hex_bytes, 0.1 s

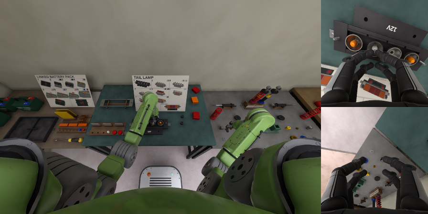R 473 693 253, 11 99 11, -63 -1 78, 37, tips 18 -27 147, 18 27 147, -18 27 147, -18 -27 147. L -62 760 381, 0 100 -1, -96 0 -27, 1, tips 18 8 147, 18 -9 147, -18 -9 147, -18 9 147. Base. Head 0 57. Camera 819, 0 84 54, 100 0 0

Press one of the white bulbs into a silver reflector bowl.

800800800800800800B52800800800800800800800800800800800800800801824800800800FFF8008008008008067F480080C7F38007F57F3800800800800800
